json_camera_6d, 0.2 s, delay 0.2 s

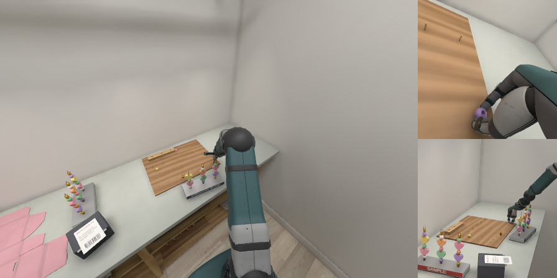R 40 155 991, -12 81 58, 10 -57 82, 6, tips 15 31 124, 16 60 126, 6 44 69. Base. Camera 717, 0 -82 -57
{"arm": {"position": [0.040, 0.155, 0.991], "rotation": [-0.988, -0.155, 0.007, 0.095, -0.568, 0.817], "gripper": 0.006, "thumb": [0.015, 0.031, 0.124], "index": [0.016, 0.060, 0.126], "middle": [0.006, 0.044, 0.069]}, "base": [0.000, 0.000, 0.000]}

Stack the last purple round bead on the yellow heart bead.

{"arm": {"position": [0.040, 0.140, 0.980], "rotation": [-0.988, -0.154, 0.009, 0.096, -0.568, 0.817], "gripper": 0.000, "thumb": [0.016, 0.037, 0.123], "index": [0.016, 0.056, 0.124], "middle": [0.006, 0.043, 0.068]}, "base": [0.000, 0.000, 0.000]}
